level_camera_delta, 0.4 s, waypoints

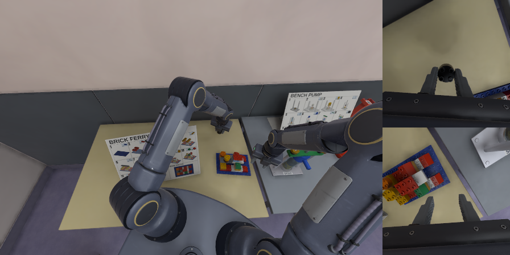R 327 676 281, 0 100 0, 90 0 -44, 46. L 176 738 520, 8 98 18, 88 1 -47, 30. Base. Camera 828, 0 81 59, 100 0 0

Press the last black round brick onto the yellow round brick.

R500500500 L509478414500556500491 B500500500
